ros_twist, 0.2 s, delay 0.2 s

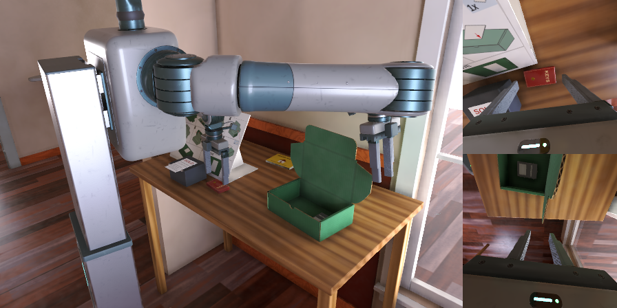R 650 -308 216, 0 -21 -98, 99 10 -3, 49. L 380 253 55, 0 0 -100, 8 -100 0, 118. Base. Camera -199 -924 729, 44 80 -41, 86 -50 -4

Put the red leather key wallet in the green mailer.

right_twist: {linear: {x: 0.000, y: 0.000, z: 0.000}, angular: {x: 0.00, y: 0.00, z: 0.00}}
right_gripper: {position: 0.049}
left_twist: {linear: {x: -0.004, y: -0.001, z: -0.064}, angular: {x: 0.00, y: 0.00, z: 0.00}}
left_gripper: {position: 0.118}
cmd_vel: {linear: {x: 0.000, y: 0.000}, angular: {z: 0.00}}
